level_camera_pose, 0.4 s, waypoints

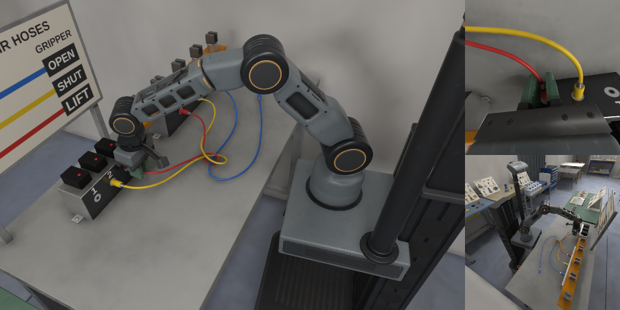R -282 647 652, -8 100 4, -41 0 -91, 14. Base. Camera 1551, -3 68 74, 100 4 0
R429662413492600504459500409014 B500500500

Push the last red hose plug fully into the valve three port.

R426661415491599504459500409000
